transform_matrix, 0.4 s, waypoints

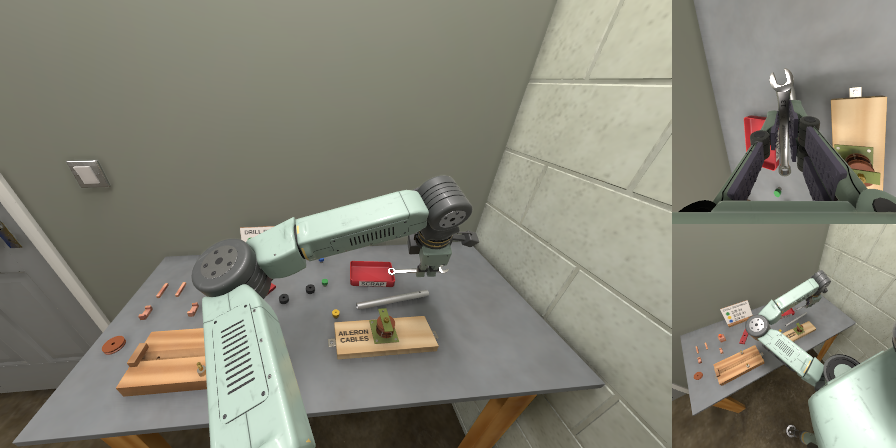R 703 -220 150, 39 -18 -90, -91 4 -40, 11. Base. Camera 246 0 548, 86 0 -51, 0 -100 0
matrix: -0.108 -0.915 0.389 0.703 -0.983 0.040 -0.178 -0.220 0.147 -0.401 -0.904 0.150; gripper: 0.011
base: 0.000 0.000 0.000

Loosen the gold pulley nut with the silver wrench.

matrix: 0.215 -0.967 0.133 0.610 -0.975 -0.221 -0.026 -0.091 0.054 -0.124 -0.991 0.138; gripper: 0.000
